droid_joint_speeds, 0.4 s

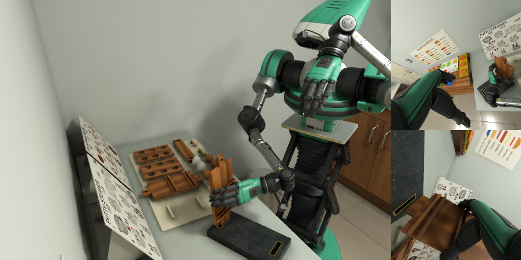R joints 60 -3 -81 55 -19 -102 24, 584 -93 168, 10 -96 -26, 99 10 2, 96, tips 17 -20 119, 21 114 120, 4 114 122, -12 114 117, -28 104 102. L joints 97 37 -51 107 69 -113 56, 457 125 512, 0 0 -100, -100 0 0, 96, tips 15 12 123, 21 -106 124, 4 -106 125, -13 -107 122, -28 -104 102. Torso joints 329. Base. Camera 1245 402 829, -66 -61 -44, -66 75 -4

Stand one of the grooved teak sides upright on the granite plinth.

[-0.02, -0.07, -0.09, -0.15, -0.05, 0.02, -0.05, 0.00, -0.003, -0.001, 0.000, 0.000, 0.000, 0.000, 0.000, 0.000, 0.000, 0.002, -0.002, 0.001, 0.000, 0.000, 0.000, 0.00, 0.00, 0.00, 0.00, 0.00, 0.00, 0.00, 0.00, 0.000, 0.000, 0.000, 0.000, 0.000, 0.000, 0.000, 0.000, 0.000, 0.000, 0.000, 0.000, 0.000, 0.000, 0.000, 0.000, 0.000, 0.000, 0.000]
